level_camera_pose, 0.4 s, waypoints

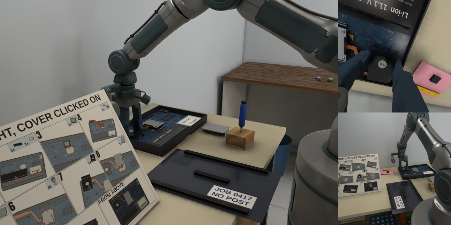R -149 436 957, -3 100 -1, -51 -3 -86, 57. Base. Camera 471, 0 35 94, 100 1 0
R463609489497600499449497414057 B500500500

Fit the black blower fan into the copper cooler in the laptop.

R463609489497600500448498414052 B500499500
